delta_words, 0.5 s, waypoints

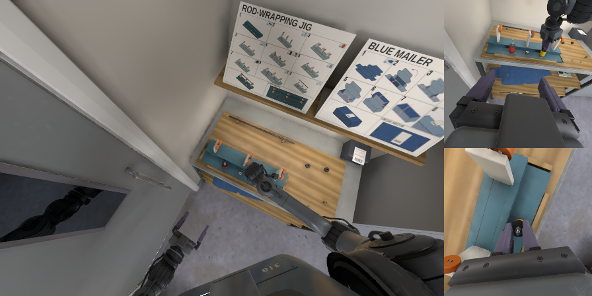R 197 866 154, 30 96 2, 7 0 -100, 22. L -111 756 -49, 47 42 78, 86 0 -51, 94. Base. Camera 957, 0 93 36, 100 0 0

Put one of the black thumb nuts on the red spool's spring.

R right 2 up 32 away 1 open 22 B500500500
